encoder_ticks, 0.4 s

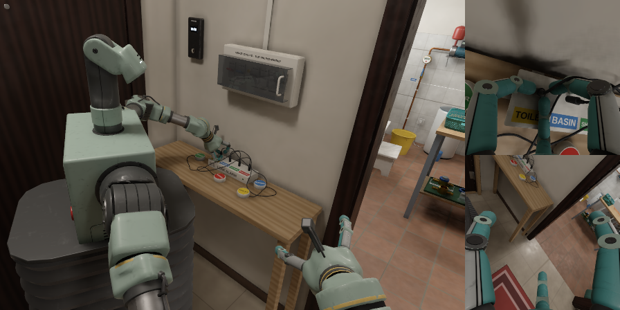R joints -8 64 46 115 -91 99 -160, 374 -382 1135, 50 73 -46, 85 -52 8, 142, tips 0 -82 147, 71 41 147, -71 41 147. L joints 66 72 -88 81 68 -42 -157, 577 582 859, 60 18 -78, 78 -32 53, 20, tips 0 19 132, 17 -10 132, -15 -6 131. Torso joints 381. Base. Camera -2 -707 1569, 40 80 -45, 91 -41 7
1951,2780,2571,3358,1010,3177,232,142,0,-82,147,71,41,147,-71,41,147,2802,2862,1046,2965,2823,1574,265,20,0,19,132,17,-10,132,-15,-6,131,381,0,0,2048

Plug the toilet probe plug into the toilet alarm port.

1950,2779,2572,3359,1010,3177,232,142,0,-82,147,71,41,147,-71,41,147,2818,2894,1052,3019,2829,1538,286,44,0,35,134,26,-14,134,-30,-20,134,381,0,0,2048
